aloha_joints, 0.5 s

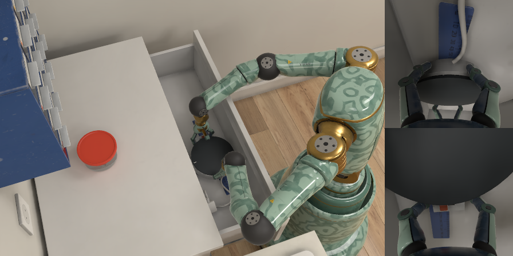R joints 97 -12 -116 44 115 -67 1, 469 115 16, -15 14 -98, 65 76 1, 37, tips 0 -26 95, 0 22 96. L joints 87 74 -103 130 -120 57 113, 348 205 26, 20 -16 -97, 64 77 0, 48, tips 0 30 96, 0 -30 97. Torso joints 131. Camera 168 822 1357, 23 -47 -85, -90 -43 0
[1.520, 1.298, -1.795, 2.272, -2.094, 1.002, 1.981, 0.58, 0.000, 0.030, 0.096, 0.000, -0.030, 0.097, 1.687, -0.212, -2.016, 0.764, 2.009, -1.167, 0.013, 0.45, 0.000, -0.026, 0.095, 0.000, 0.022, 0.096, 0.131]

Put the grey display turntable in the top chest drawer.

[1.517, 1.318, -1.795, 2.286, -2.089, 0.989, 1.951, 0.47, 0.000, 0.032, 0.096, 0.000, -0.033, 0.096, 1.687, -0.218, -2.014, 0.775, 2.013, -1.163, 0.025, 0.58, 0.000, -0.033, 0.095, 0.000, 0.030, 0.096, 0.131]
